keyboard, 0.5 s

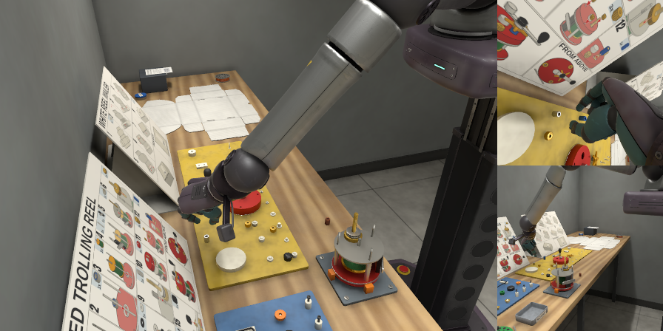R -112 542 656, 7 88 47, -99 1 14, 10, tips 15 29 124, 15 64 126, 6 44 74, -10 40 66, -21 39 60. Base. Camera 614, -1 53 85, 100 3 0

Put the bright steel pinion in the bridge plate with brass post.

> f3 s1
